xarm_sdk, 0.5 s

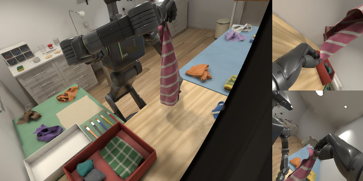R 425 -68 1414, -25 62 -75, -28 69 67, 0, tips 16 40 124, 21 55 126, 4 55 126, -13 49 122, -28 51 110. L 382 -49 948, -22 -97 10, -98 22 0, 0, tips 15 -42 125, 20 -53 126, 4 -50 126, -12 -47 121, -28 -49 110. Base. Camera 844 -559 1619, -63 44 -64, 67 72 -17
right.set_servo_cartesian([425.4, -67.8, 1413.5, 138.2, 0.0, -158.2])
right.set_gripper_position(0)
right.move_thumb(16.3, 40.4, 123.6)
right.move_index(20.9, 54.7, 126.1)
right.move_middle(4.0, 55.1, 125.8)
right.move_ring(-12.8, 48.7, 122.0)
right.move_little(-27.7, 50.5, 109.5)
left.set_servo_cartesian([381.9, -49.4, 947.7, 2.0, -84.2, 75.3])
left.set_gripper_position(0)
left.move_thumb(14.7, -42.0, 124.7)
left.move_index(19.9, -53.2, 126.1)
left.move_middle(3.9, -50.0, 125.5)
left.move_ring(-12.4, -47.1, 121.4)
left.move_little(-27.6, -48.9, 109.5)
base.move(0.0, 0.0, 0.0)

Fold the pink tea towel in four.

right.set_servo_cartesian([424.7, -116.0, 1376.4, 140.1, -0.3, -165.9])
right.move_thumb(16.7, 53.7, 118.6)
right.move_index(20.0, 44.7, 122.1)
right.move_middle(3.8, 50.5, 123.3)
right.move_ring(-12.8, 49.5, 121.9)
right.move_little(-27.6, 51.0, 109.5)
left.set_servo_cartesian([394.7, 20.2, 981.4, 167.4, -87.7, -83.6])
left.move_thumb(17.3, -64.2, 115.2)
left.move_index(19.5, -38.7, 120.1)
left.move_middle(4.6, -43.7, 123.0)
left.move_ring(-12.4, -47.0, 121.4)
left.move_little(-27.7, -48.9, 109.5)
